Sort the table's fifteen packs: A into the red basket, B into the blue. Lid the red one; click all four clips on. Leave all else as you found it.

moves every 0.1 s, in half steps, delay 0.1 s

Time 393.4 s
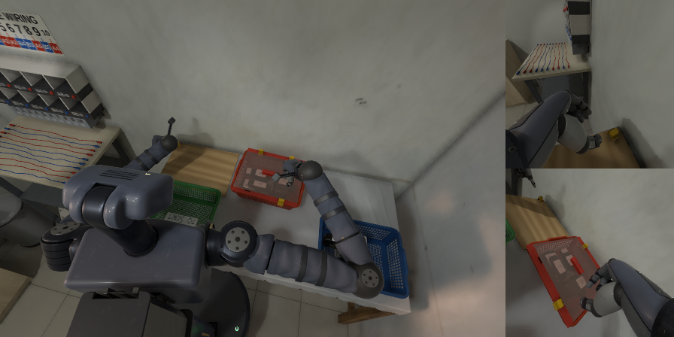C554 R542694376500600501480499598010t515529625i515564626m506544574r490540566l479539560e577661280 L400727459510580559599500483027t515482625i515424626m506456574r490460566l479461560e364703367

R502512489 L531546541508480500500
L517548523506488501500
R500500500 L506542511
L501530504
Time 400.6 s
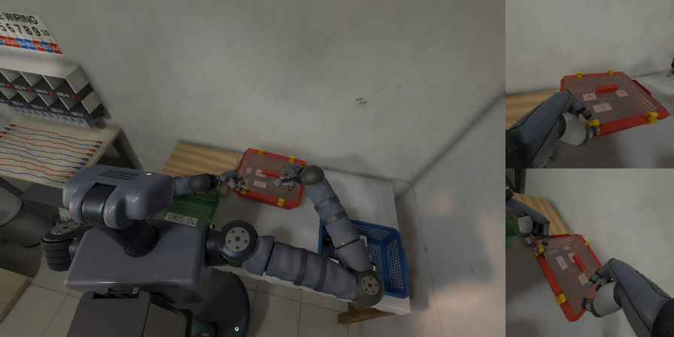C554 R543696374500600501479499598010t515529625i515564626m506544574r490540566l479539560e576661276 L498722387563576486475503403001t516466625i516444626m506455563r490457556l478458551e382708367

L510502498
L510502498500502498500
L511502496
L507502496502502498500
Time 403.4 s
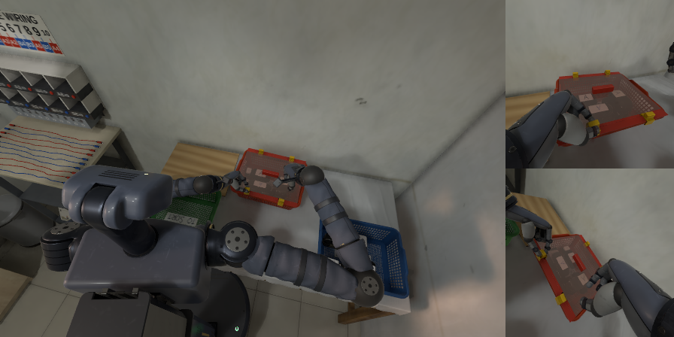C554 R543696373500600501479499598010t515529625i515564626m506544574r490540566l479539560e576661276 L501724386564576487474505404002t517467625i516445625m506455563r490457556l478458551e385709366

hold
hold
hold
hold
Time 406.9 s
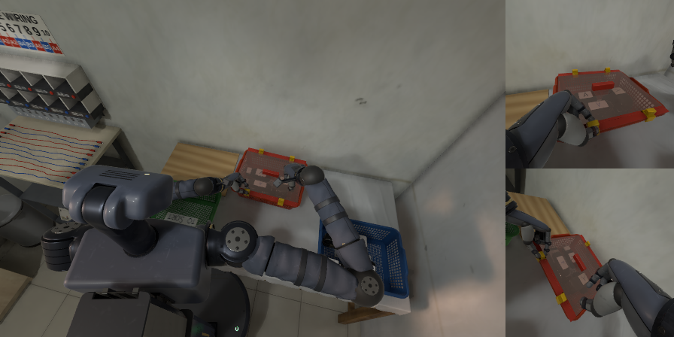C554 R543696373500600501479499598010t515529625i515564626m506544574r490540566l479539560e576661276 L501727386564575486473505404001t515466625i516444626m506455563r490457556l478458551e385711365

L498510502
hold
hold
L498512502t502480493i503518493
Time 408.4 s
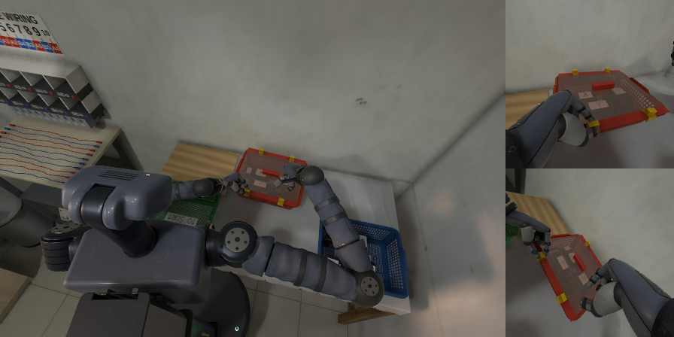C554 R543696373500600501479499598010t515529625i515564626m506544574r490540566l479539560e576661276 L501728386565575487473506404002t516467625i516446626m506455563r490457556l478458551e384712364

L500500500498500502500
hold
hold
Lt502484495i503514494
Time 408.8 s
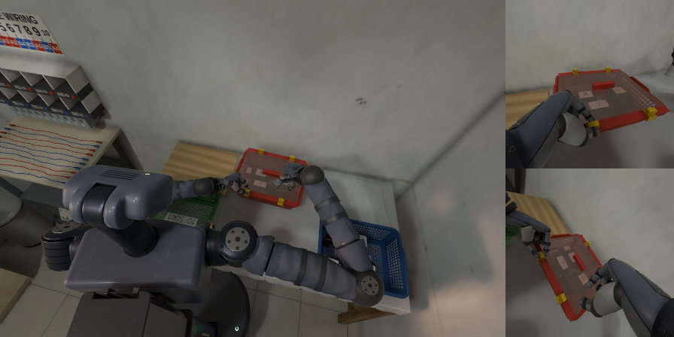C554 R543696373500600501479499598010t515529625i515564626m506544574r490540566l479539560e576661276 L501727386564576486473505404001t515467625i516446626m506455563r490457556l478458551e385712364

Lt501495499i501505499
L500502500t500501500i500499500
Lt500502500i499498500
Lt500503500i499497500
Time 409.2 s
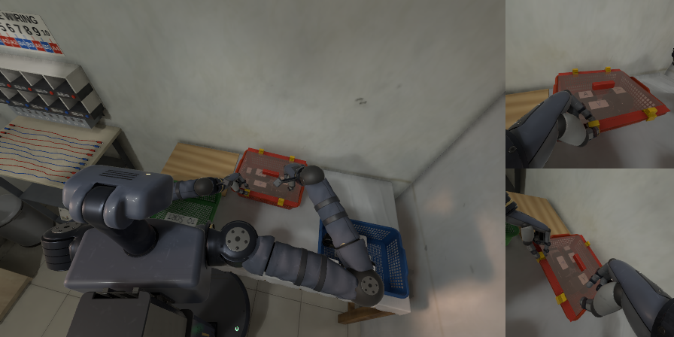C554 R543696373500600501479499598010t515529625i515564626m506544574r490540566l479539560e576661276 L501728386564576486473505404004t516468625i516444626m506455563r490457556l478458551e385712364

L500498500t500504500i499496500
L500482500t500512499i499487499m500501505r500502504l500502504e500486510
L500460500t499520499i499480499m500501504r500501503l500501503
L498440500500500502500t499514500i499482500m500501507r500502507l501502506
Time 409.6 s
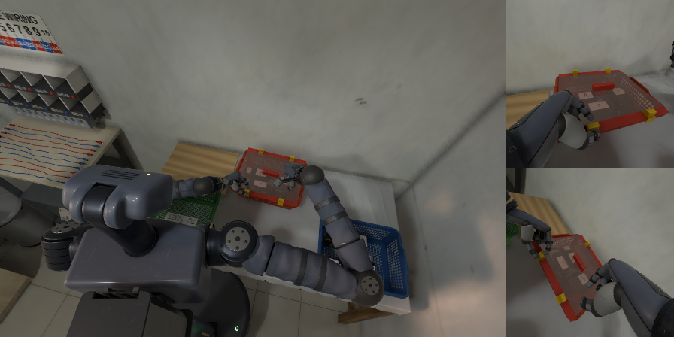C554 R543696374500600501479499598010t515529625i515564626m506544574r490540566l479539560e576661276 L501725387564576486473505404015t516476624i515435626m506456565r490458558l478459553e385711365

L496426499501500506500t500507500i500489500r500501504l500500503
L487416496503498516500m500500506r500500504l500500503e520440539
L476414494505498527500t500499500m500500504r500500502l500500502
L460426496507496533500t500499500m500500503r500500502
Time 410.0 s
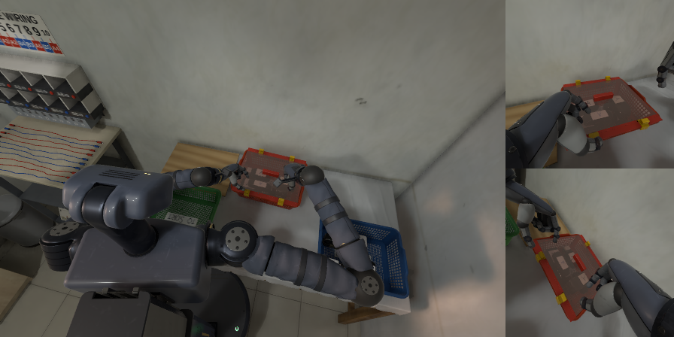C554 R543696373500600500479500598010t515529625i515564626m506544574r490540566l479539560e576661276 L499709386558581488474504403033t515487624i515421625m506457572r490459563l478460557e388702371

L445442492505496536500r500500502
L433462493505496536500r500500502l500500501
L427480492505496536500r500501501e484444522
L425492492505496534500r500501501e472432522
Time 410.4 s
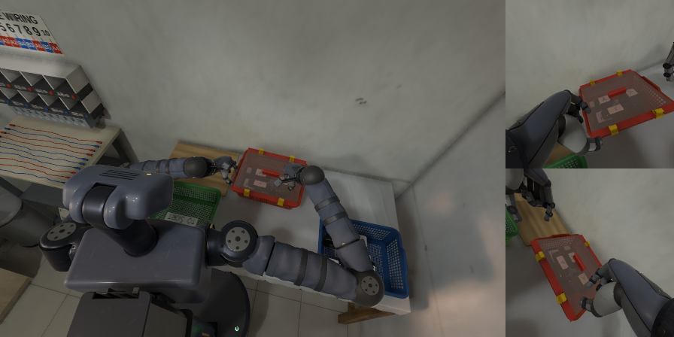C554 R543696373500600501479499598010t515529625i515564626m506544574r490540566l479539560e576661276 L486699385536593494476502403032t515486624i515420625m506457574r490459566l478460559e390688378

L429498494504498532500e465422521
L436502494504498528500l501501501e464428515
L446504496502498522500e467436511
L463510497501498514500e480460504
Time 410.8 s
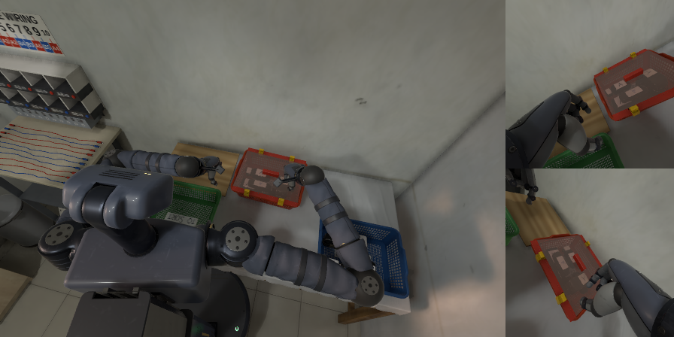C554 R543696374500600501479499598010t515529625i515564626m506544574r490540566l479539560e576661276 L471699384516599498478501402032t515486624i515420625m506457574r490460566l479461560e383673382

L479516498500498508500e486478503
L491510498
hold
hold
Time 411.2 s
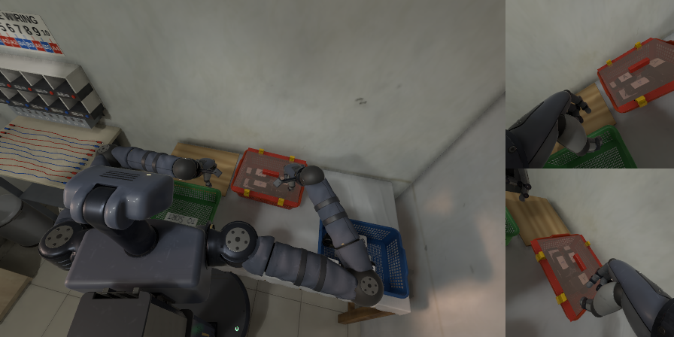C554 R543696373500600501479499598010t515529625i515564626m506544574r490540566l479539560e576662276 L467701383511599498479500402032t515486624i515420625m506457574r490460566l479461560e380667382

hold
hold
hold
hold
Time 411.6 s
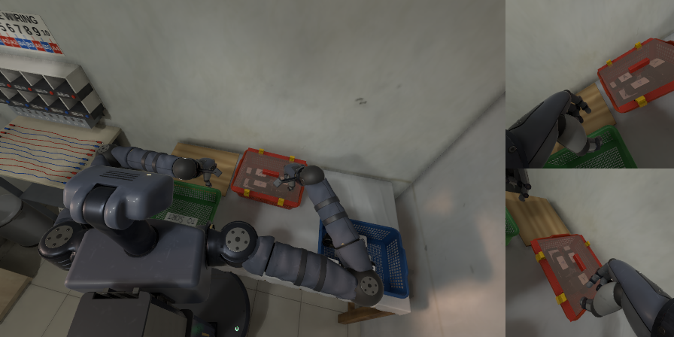C554 R543696373500600501479499598010t515529625i515564626m506544574r490540566l479539560e576662276 L467701383511599498479500402032t515486624i515420625m506457574r490460566l479461560e380667382

hold
hold
hold
hold
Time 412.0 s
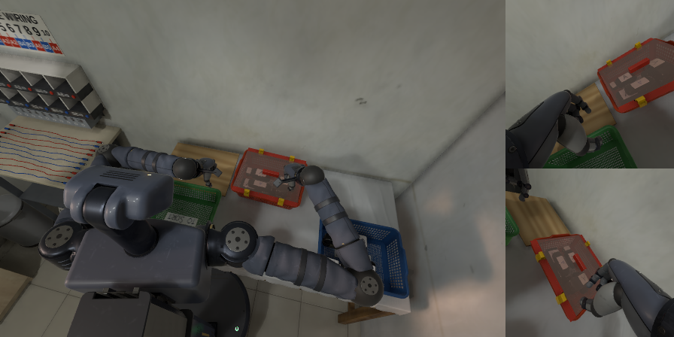C554 R543696373500600501479499598010t515529625i515564626m506544574r490540566l479539560e576662276 L467701383511599498479500402032t515486624i515420625m506457574r490460566l479461560e380667382

done
